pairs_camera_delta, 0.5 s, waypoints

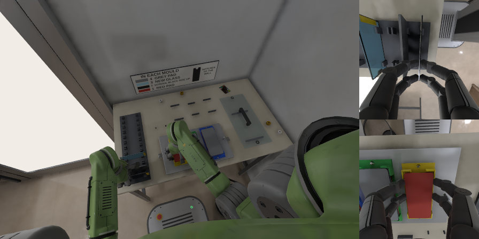R -5 179 825, 0 53 85, -97 21 -13, 55, tips 18 -36 146, 18 35 146, -18 35 146, -18 -36 146. L -249 270 735, 0 53 85, 26 82 -51, 0, tips 18 9 145, 18 -7 144, -18 -7 144, -18 8 144. Base. Head -15 58. Camera 822, 0 -53 -85

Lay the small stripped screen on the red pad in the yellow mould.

R: position x=+1 y=+1 z=+1 grip=+2 thumb thumb_x=+0 thumb_y=-1 thumb_z=+0 index index_x=+0 index_y=+1 index_z=+0 middle middle_x=+0 middle_y=+1 middle_z=+0 ring ring_x=+0 ring_y=-1 ring_z=+0 | L: position x=+0 y=+1 z=+1 rotation rx=+0.0 ry=+0.1 rz=+0.0 thumb thumb_x=+0 thumb_y=-25 thumb_z=-15 index index_x=+0 index_y=+34 index_z=-24 middle middle_x=+0 middle_y=+34 middle_z=-25 ring ring_x=+0 ring_y=-35 ring_z=-25 | base forward=+0 left=+0 turn_left=+0.0
